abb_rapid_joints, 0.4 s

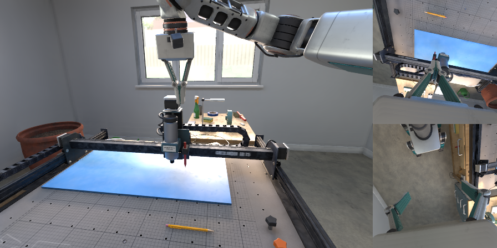R joints 118 4 -81 86 -108 128 -139, 417 42 1223, 0 0 -100, 0 100 0, 144. L joints 102 29 71 86 36 141 10, 273 792 1124, 20 -1 -98, 0 100 -1, 0. Torso joints 309. Camera -254 694 1209, 94 15 -30, 15 -99 -1
T_ROB_R: MoveAbsJ [118.4,3.9,-80.5,85.6,-108.2,127.9,-138.6], vmax, fine, tool0;
T_ROB_R: g_MoveTo 143.9;
T_ROB_L: MoveAbsJ [102.5,29.4,71.1,85.8,36.4,140.8,10.2], vmax, fine, tool0;
T_ROB_L: g_MoveTo 0.0;
Set_torso [309.2];

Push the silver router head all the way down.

T_ROB_R: MoveAbsJ [118.1,4.0,-80.6,85.9,-108.2,127.7,-138.3], vmax, fine, tool0;
T_ROB_L: MoveAbsJ [94.2,36.0,72.5,69.2,54.0,139.8,25.4], vmax, fine, tool0;
Set_torso [311.6];
